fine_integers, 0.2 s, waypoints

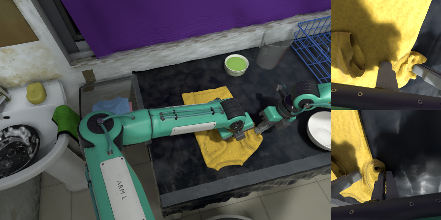R 488 -185 772, 1 42 -91, -4 -91 -42, 3. L 489 -102 771, 0 -34 -94, 3 -94 34, 0. Base. Camera 205 209 1536, 52 -9 -85, -25 -97 -6
48784,-18465,77240,-27039,522,18,349,48859,-10156,77056,27958,370,-100,0,0,0,0

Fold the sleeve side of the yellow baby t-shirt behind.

48722,-18594,77554,-27000,511,5,144,48847,-10177,76785,28070,530,-125,0,-5,9,0
